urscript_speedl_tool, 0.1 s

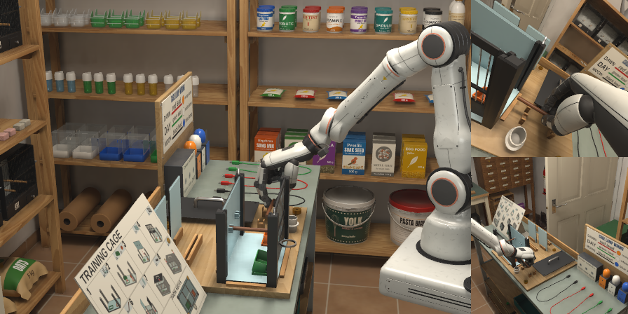R 106 798 1924, -16 99 -3, -97 -15 21, 3, tips 21 55 176, 33 79 178, 7 79 178, -14 59 80, -31 59 73. Base. Camera 889, 0 32 95, 100 1 0

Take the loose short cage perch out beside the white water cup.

speedl(in_tool([-0.048, -0.037, 0.054, -0.07, 0.04, -0.06]), a=5)
rq_move(255)
set_thumb([0.000, 0.000, 0.000])
set_index([0.000, 0.000, 0.000])
set_middle([0.000, 0.000, 0.000])
set_ring([0.002, 0.015, -0.011])
set_little([0.000, 0.000, 0.000])
set_base([0.000, 0.000, 0.00])
